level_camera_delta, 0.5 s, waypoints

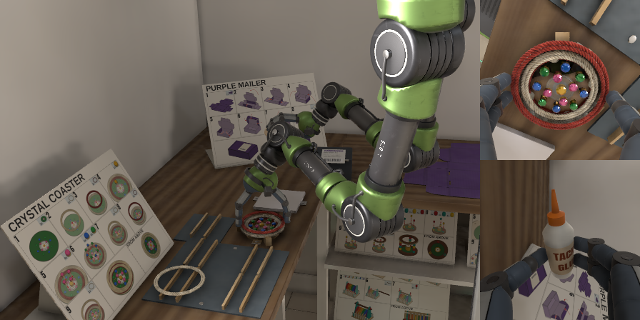R 75 612 1727, -98 21 1, -21 -98 -5, 26, tips 0 -22 145, 12 22 146, -12 22 147. L 23 721 1350, 1 100 0, -99 1 -14, 113, tips 0 65 146, 12 -65 147, -12 -65 146. Base. Camera 1546, -2 38 93, 100 5 0

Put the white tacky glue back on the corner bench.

R500500500500500500485t500507498i500493498m500493498 L501511500500500500486t500490502i500508502m500509502 B500500500
